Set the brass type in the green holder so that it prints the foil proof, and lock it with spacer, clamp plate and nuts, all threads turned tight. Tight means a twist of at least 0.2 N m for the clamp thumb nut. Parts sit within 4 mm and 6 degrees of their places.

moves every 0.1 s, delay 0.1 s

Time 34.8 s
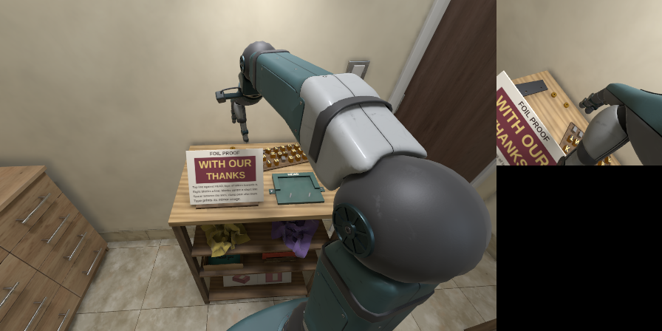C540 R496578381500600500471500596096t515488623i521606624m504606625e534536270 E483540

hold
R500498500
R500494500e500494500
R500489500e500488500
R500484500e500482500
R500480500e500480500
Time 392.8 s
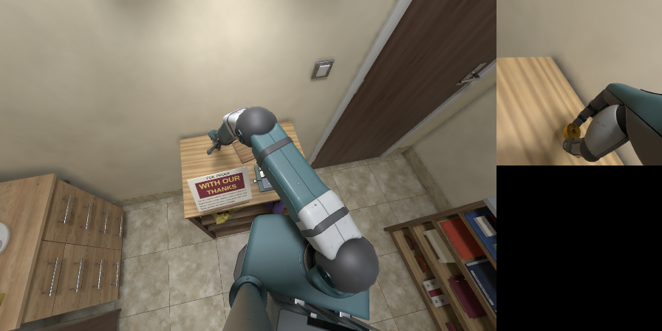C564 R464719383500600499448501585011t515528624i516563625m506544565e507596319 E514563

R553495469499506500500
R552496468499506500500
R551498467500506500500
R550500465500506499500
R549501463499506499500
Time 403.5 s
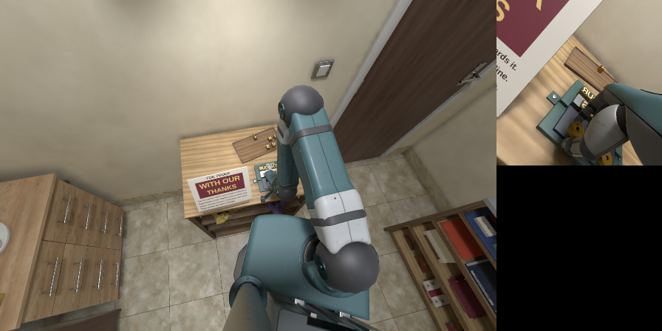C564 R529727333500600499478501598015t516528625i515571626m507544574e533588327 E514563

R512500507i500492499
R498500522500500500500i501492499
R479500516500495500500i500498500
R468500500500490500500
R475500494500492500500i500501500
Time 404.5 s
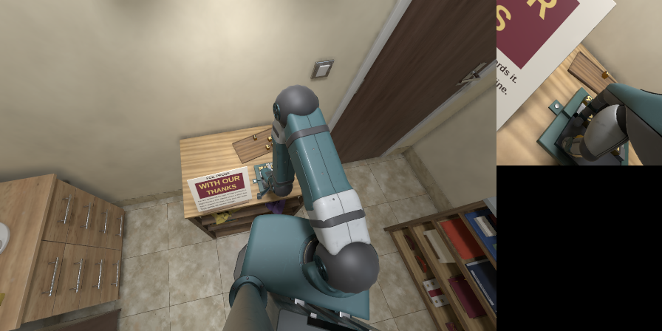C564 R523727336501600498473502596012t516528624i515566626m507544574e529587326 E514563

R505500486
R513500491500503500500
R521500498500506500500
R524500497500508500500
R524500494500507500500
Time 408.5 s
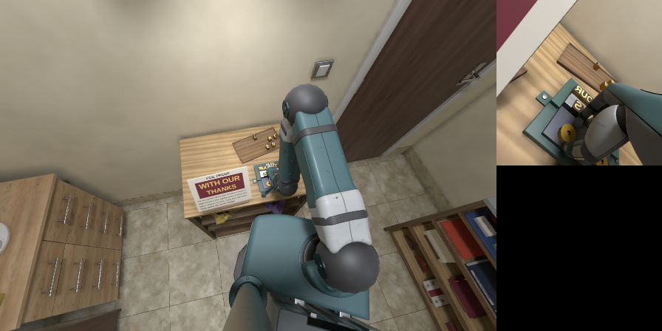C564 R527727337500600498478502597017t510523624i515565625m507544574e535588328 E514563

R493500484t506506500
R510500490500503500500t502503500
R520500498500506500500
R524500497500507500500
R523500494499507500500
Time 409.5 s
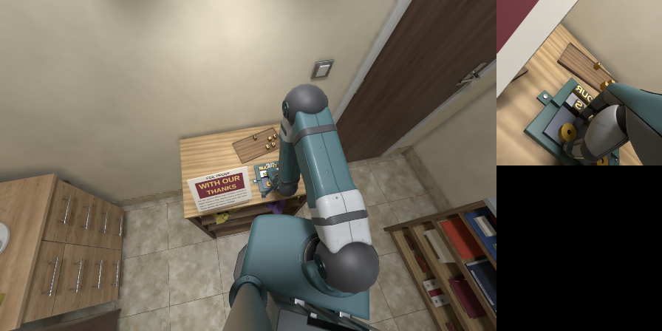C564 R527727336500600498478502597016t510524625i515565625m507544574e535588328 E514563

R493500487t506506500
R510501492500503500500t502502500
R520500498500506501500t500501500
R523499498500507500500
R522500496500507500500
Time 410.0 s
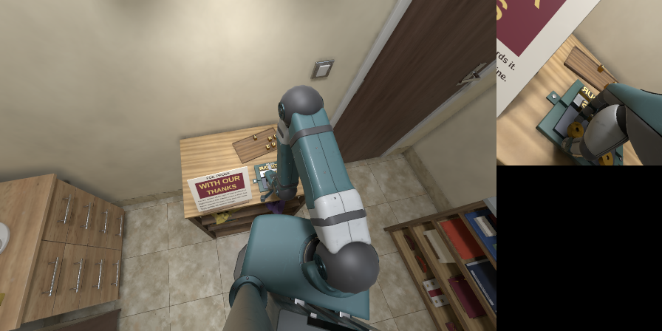C564 R527727333500600498477502597015t516527625i515570626m507544574e533588327 E514563

R513500507i500494499
R499500518500500500500i500494499
R480500512500494500500i500498500
R468500498500490500500i500501500
R476499489500492500500i500501500
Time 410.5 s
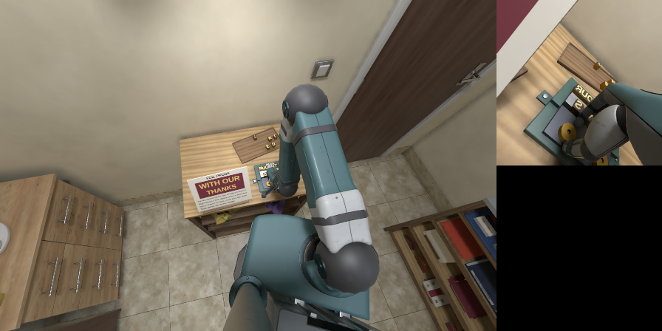C564 R527727336500600498478502597016t511524625i515565625m507544574e535588328 E514563

R493499488t505505499
R510500492500502500500t502502499
R520501498500506500500t500501500
R523500498500508500500
R522500494500507500500
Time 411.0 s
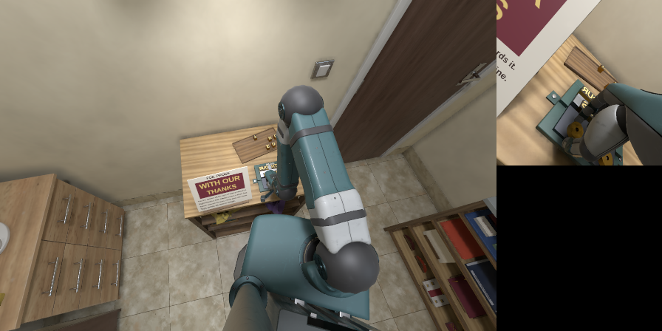C564 R529727333500600499478501598015t516528624i515571626m507544574e533588327 E514563

R515500494500504500500t500499500i500494499
Ri500494499
Ri500498500
Ri500501500
R501500501t500496500i500506500
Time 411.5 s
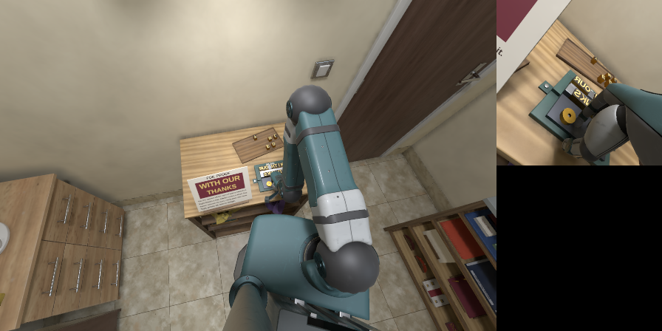C564 R534727332500600499483501599013t515527624i515565625m507544574e538589329 E514563

R499500507
R496500513
R492500509500498500500
R489500502500496499500
R491499499501492496500
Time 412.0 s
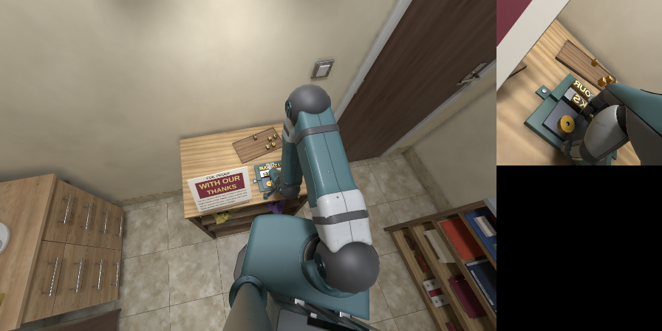C564 R531727335500600498481502598019t515523624i515571625m507544574e537588328 E514563

R494500499502488493500
R495500499504483490500
R495501498505480488500
R495501497506480488500
R495501498507481489500
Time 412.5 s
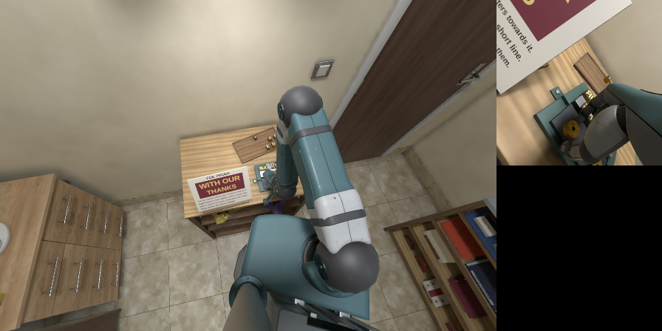C564 R529727335516599507455501589019t515523624i515571625m507544574e532588327 E514563

R496501498507483490500
R497501498506487492500
R499500499504493496500
hold
R500500500
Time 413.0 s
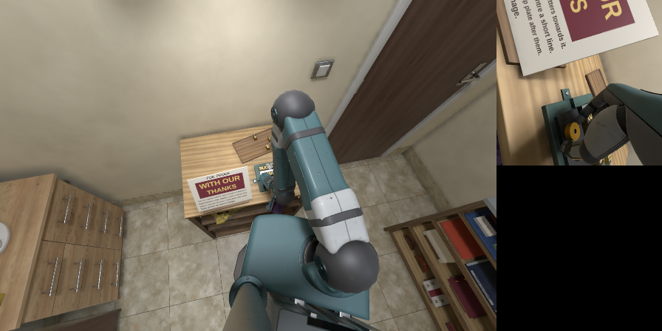C564 R528727335526594522436500577019t515523624i515571625m507544574e529591327 E514563

R500500499500500500500
hold
R500500500t500506500i500496500
hold
Rt500506500
Rt500505500i500496500
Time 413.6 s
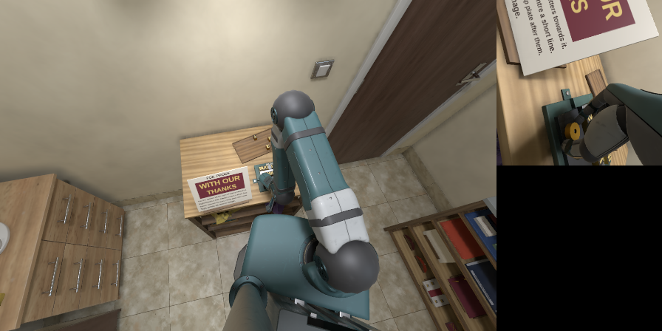C564 R528727335526594522436500576014t515527624i515569625m507544574e529592327 E514563

Rt500504500i500496500
Rt500499500i500496500
Rt501506498i501495499
Rt502520493i503483494m500500497
Rt503533487i505472488
Rt504535484i506468485m500500497
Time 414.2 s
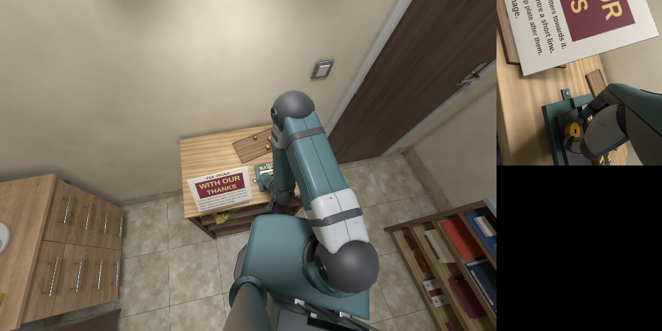C564 R528727335526594522436500577009t515531624i516564625m507544573e529592327 E514563

Rm500500497
Rt504534484m500500497
Rm500500497
Rm500500497
hold
R500500500499501501500m500500497
R500500501497506504500
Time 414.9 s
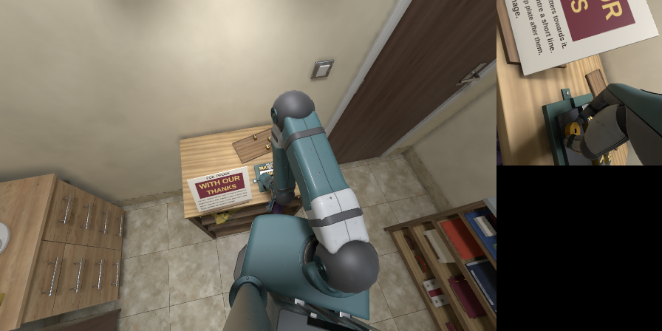C564 R528728335526594521436500577007t516532624i515564625m507544567e529592327 E514563

R501499502495512507500m500500497
R501499502494515509500
R502499502494515510500
R502499502495515510500m500501499
R503499502496515509500
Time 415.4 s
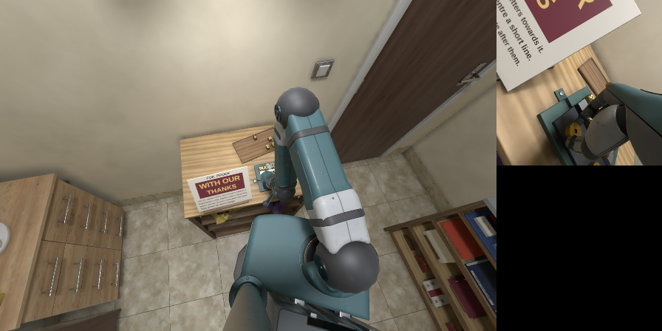C564 R528727335515599508454500589007t512532624i515564625m507544564e531589327 E514563

R503499502497509506500
hold
R502500501500501500500t509534484
hold
R502499501500501500500t510537483i506467484
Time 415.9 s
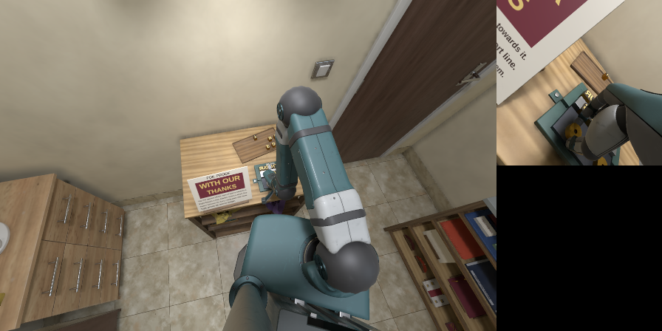C564 R528728335509600503465500594008t511532624i515563625m507545563e532589328 E514563

R502499501499506504500t511538481i507466483
R503500501498512508500
R504500501497515509500t511539480i506466482
R504500501497515510500
R504500500498515510500
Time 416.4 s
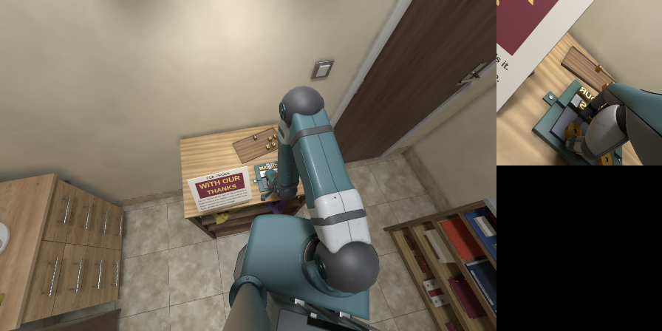C564 R528727335500600500478500598008t512531624i516563625m507545563e534589328 E514563

R504500500499514510500
R504500500500510506500
hold
Rt514539481
hold
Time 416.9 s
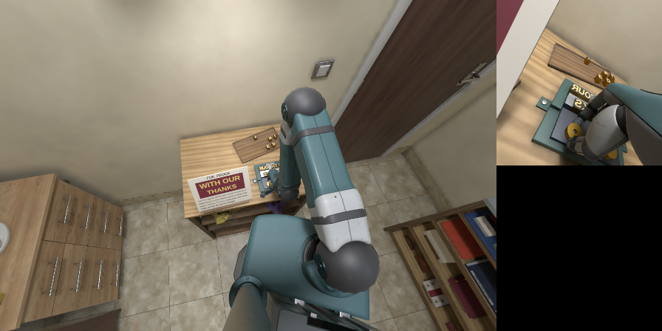C564 R528727335487599500497500600007t510532624i516563625m507545563e535590329 E514563

R502500500500501501500
R503500500500506504500
R504500500500512508500t515539480i506466483
R504500499501515511500
R504501499501516512500
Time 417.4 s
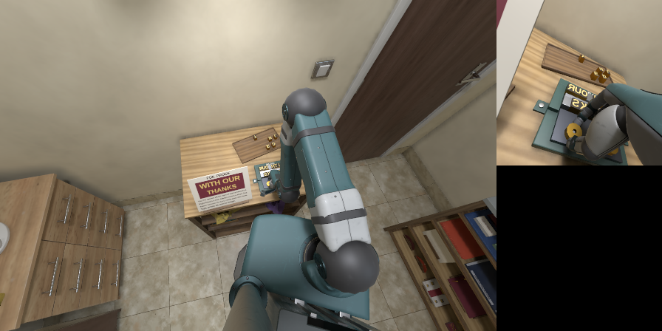C564 R528727335479598502508500600008t511532624i516563625m507545563e536591329 E514563

R505501499502515512500
R505501498503514511500
R504501499502510508500
Rt517539480
hold
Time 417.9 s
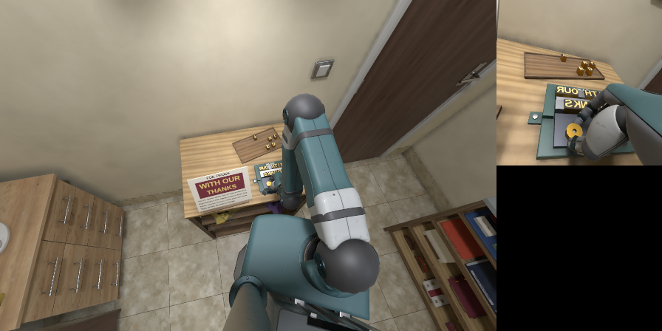C564 R528727335463592511529500596007t510532623i517564625m507545563e537597330 E514563

hold
Rt510521493i502481493
R502500500500500500500t499500500i500499500
Rt500498500i500502500
R502499501500499499500t500496500i500504500
R501499501499494495500t503490500i500507500m500499503
R499499501498488490500t505490500i499508500m500499507
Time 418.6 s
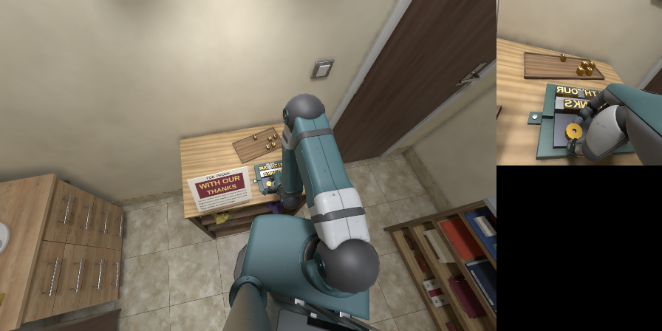C564 R528727335464593511528500596012t509529624i517567625m507545563e537597330 E514563

R497499502497482485500t505494501i499503500m499498507
R497499502498477482500t504499501i499499500m499499507
R497499501499475481500m499500505
R496500500501474482500
R496500499503473482500
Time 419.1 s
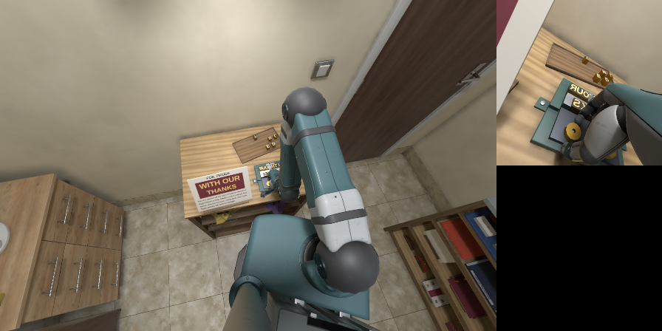C564 R528727335485599500499499600021t514521625i516572625m506543571e535590328 E514563

R496500499505473482500t500501500
R497500498506474483500
R497501498507476485500m500500501
R498501498508479487500
R498501498507483489500
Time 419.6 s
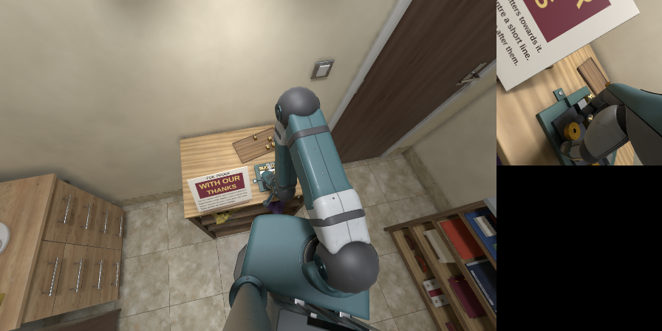C564 R528727335516598509452500588020t515522625i516571625m506544574e531589327 E514563

R499501498504490494500
hold
hold
R500500500500500500500t500506500i499495500
Ri500495500
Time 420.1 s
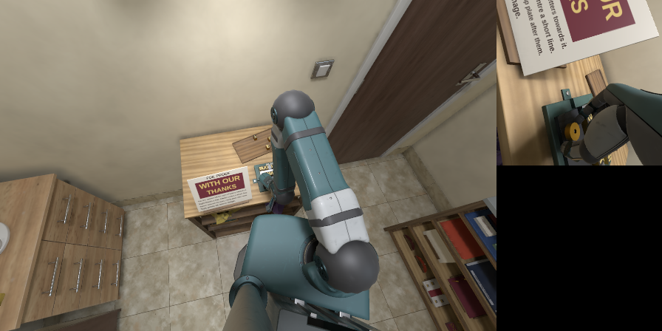C564 R528727335526594521435500576019t515523625i515571625m506543574e529591327 E514563

Rt500506500i500494500
Rt500506500i500494500
Ri500494500
Rt501506498i501493498
Rt502519493i503481493m500500497
Rt504530487i506470486
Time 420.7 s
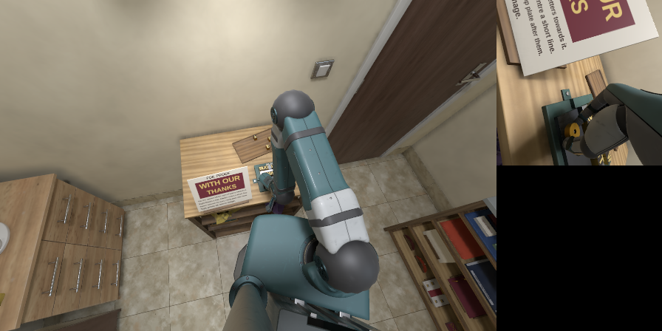C564 R528727335526594522435500576010t515529625i515565626m506543574e529591327 E514563

Rt503524491i504477491m500500497
Rt502518494i503483494m500500497
Rt503521493i504480493m500500497
Rt503520493i503481493m500500497
Rt502518494i502483494m500500497
Rt503523492i503478492m500500497
Rt502516495i502485495m500500497
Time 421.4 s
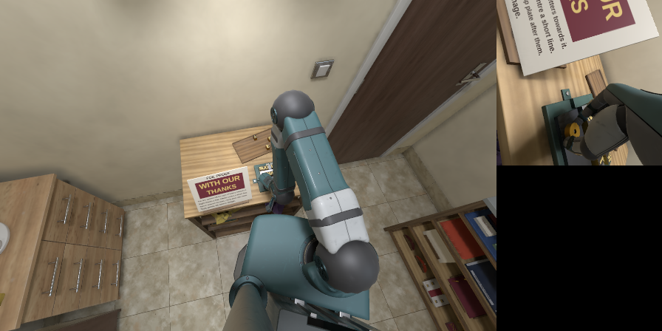C564 R527727335526594522435500576009t515530624i515564625m506544568e529592327 E514563

Rt503516495m500500497
Rt503520494i502482494m500500497
R500500500500501501500t503516495i503485495m500501498
R501500501497506504500t503520494i503481494m500501498
R502499502494512508500t503518494i503483494
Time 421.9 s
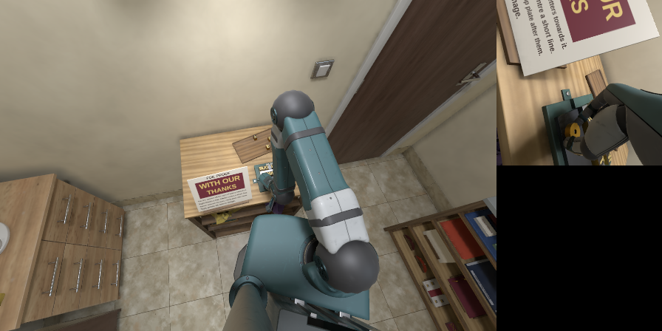C564 R527727335526594522435500576009t514530624i515564625m506544564e529592327 E514563

R502499502493515509500t504522493i503480493
R503500502494516510500t506525491i504477491
R503500502495516510500t507529489i504474489
R503500501496515509500t509532486i505471487
R503500501497509505500t510535484i503469485
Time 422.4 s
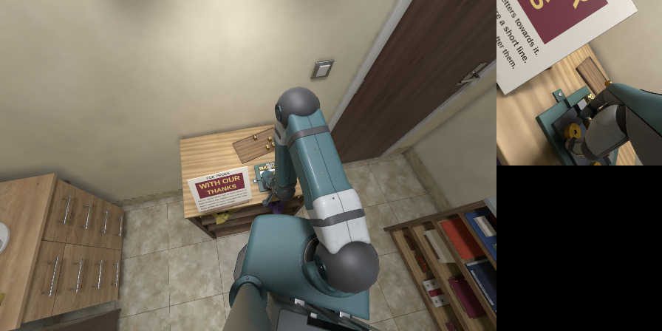C564 R527727335515599508455500589009t511530624i517563625m506545562e531589327 E514563

Rt511535484i501469485
Rt513535484
Rt514535484i505470486
R502500500500502501500t514537482i505467484
R502500500499507504500t513538481i506466482
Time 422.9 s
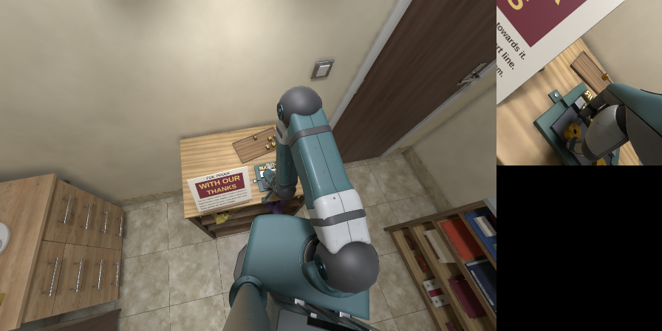C564 R528727335509600503464500593008t511531624i516563625m506545562e532589327 E514563

R501499500497512508500
R501499500497515509500
R502500500498515510500
R502500500499515510500t515537481
R502499499499515510500
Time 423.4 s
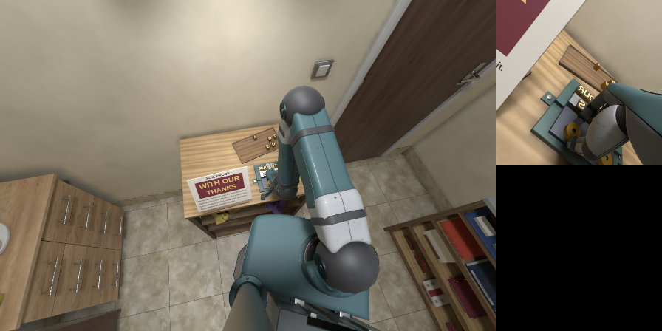C564 R528728335496600499484500599006t509532623i516562625m506545562e534589328 E514563

R501499500499510506500
Rt519536481i507466482
hold
hold
R499500500500500500500
Rt521537481i507466483
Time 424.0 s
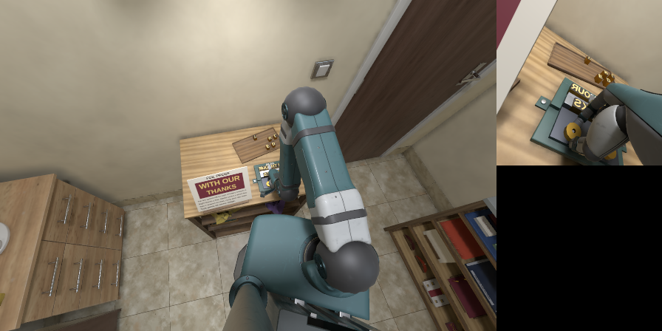C564 R528728335487599499497500600006t507533623i515562625m506545562e535590328 E514563

hold
hold
R500499500t514524491i503478491
Rt502504499i500496499
Rt500498500i500502500
R500499500500499499500t500496500i500503500
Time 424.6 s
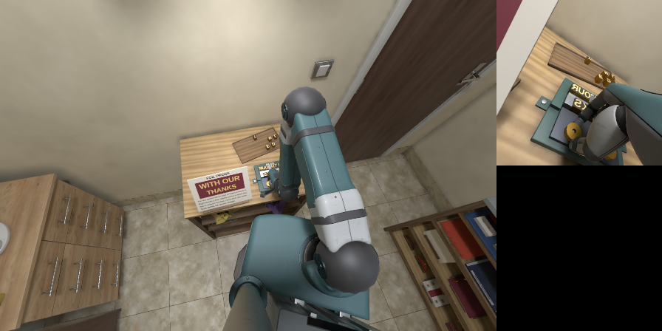C564 R528727335487599499497500600007t507532623i515563625m506545562e535590328 E514563

R499499500501494496500t503491500i500507500m500500502
R499499500501487492500t507490501i500508500
R498500500502481487500t508493501i500506500m500498507
R497500499503477485500t506498501i500501500m500499509
R497500499505476484500m500499508
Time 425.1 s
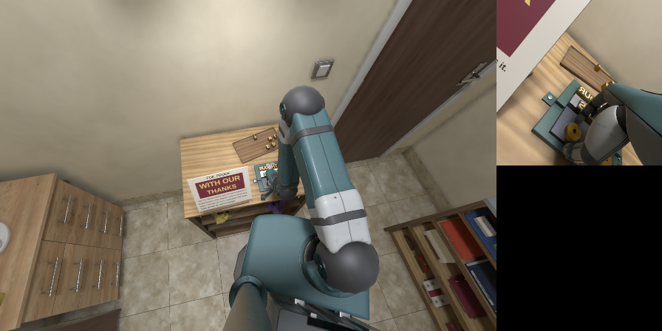C564 R528727335502600501475500597021t513522624i515572625m506543567e534589328 E514563

R497501498506477485500m500501505
R498501498506480487500m500500502
R498501498506484490500m500500502
R499500499504491494500m500500501
hold
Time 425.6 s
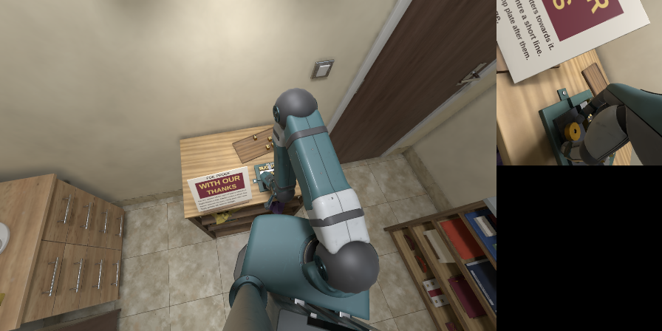C564 R528727335522596515443500582020t514522624i515571625m506543574e530590327 E514563

R500500500
R500500500500500500500
hold
Rt501504500i500496500
hold
R500500500
Rt500503500i500496500
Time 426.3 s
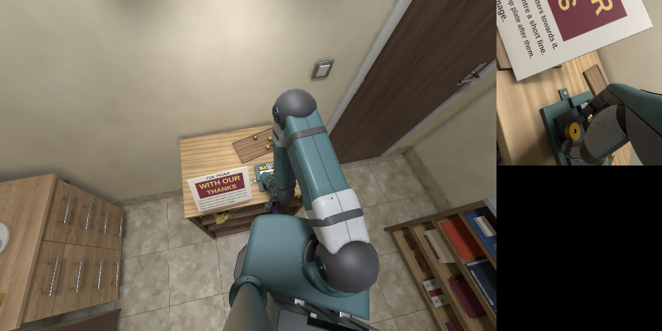C564 R528727335523596516442500581016t515525624i515569625m506543574e530590327 E514563

Rt500503500
Ri500496500
Rt500503500i500501500
Rt500504499i500495499
Rt502517495i503482494m500500498
Rt503529489i505470488m500500497
Rt504532486i506467485m500500497
Rt504533486m500500497
Rt505533486m500500497
Rm500500497
Rm500500497
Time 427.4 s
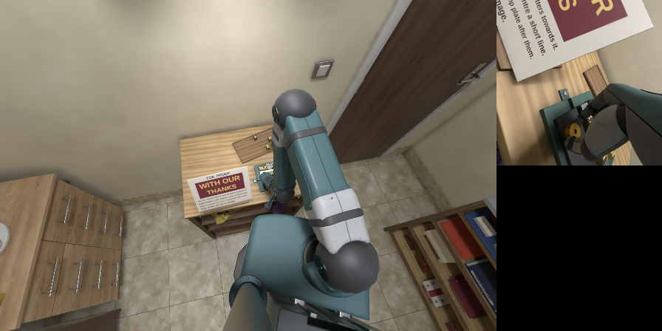C564 R527727335522596516441500581008t514530624i516563625m506543569e529591327 E514563

R501500500499501501500
R501499501497506504500t506533485m500500497
R502499501496511507500
R503499502495514509500m500500497
R503499502495515509500
R504499502496515509500
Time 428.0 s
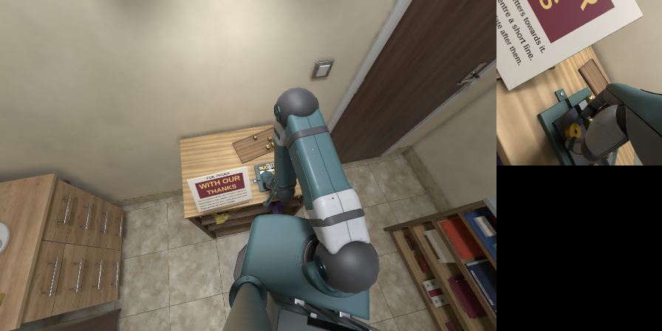C564 R528727335516598508453500588008t512530624i516563625m507544565e531589327 E514563

R504499501497513508500t510533485m500501499
R503500500498508505500
R501500500
hold
R500499500500500500500t511532486
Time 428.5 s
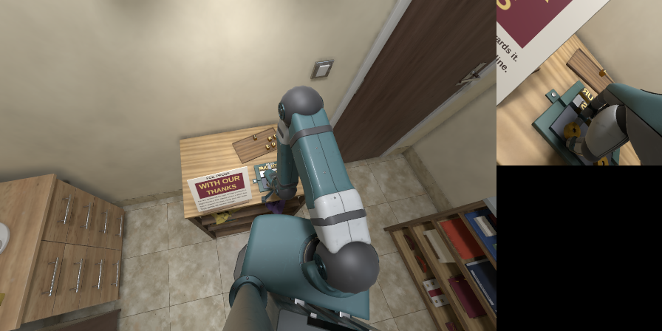C564 R528728335506600502470500595007t511531623i516563624m507544563e533589328 E514563

R500500500500501501500t511534484i506468484
R500500500499506504500t512536483i507466483
R501499500498511507500t512536482
R502500500498513508500
R502500499498514509500
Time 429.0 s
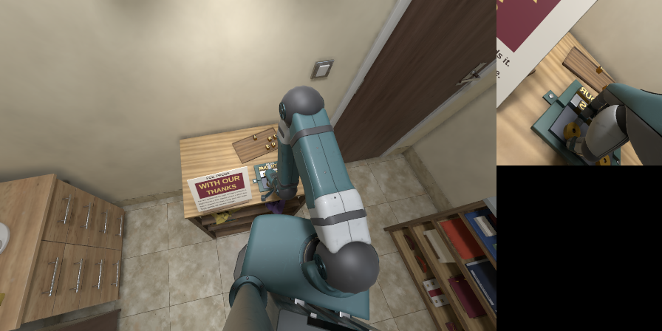C564 R528727335500600500478500598007t510531623i515562624m507544563e533589328 E514563

R502500499499514509500
R502500499499513509500t516536482
R501500499500508506500
R501500499500503502500
Rt519536482i507467483
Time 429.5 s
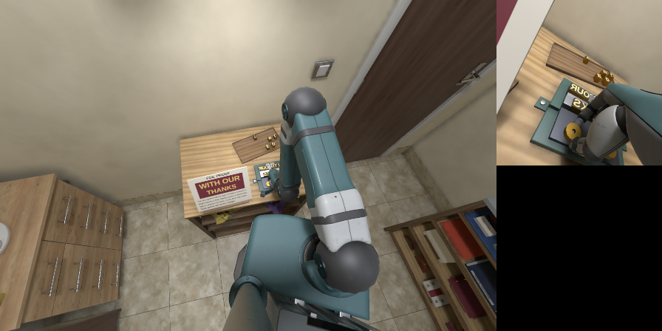C564 R528727335485599500499500600006t507533622i516562624m507544563e535591329 E514563

hold
R501500499500502501500
R501500499500506504500t520536482
R502500499500511508500
R502500498501513510500
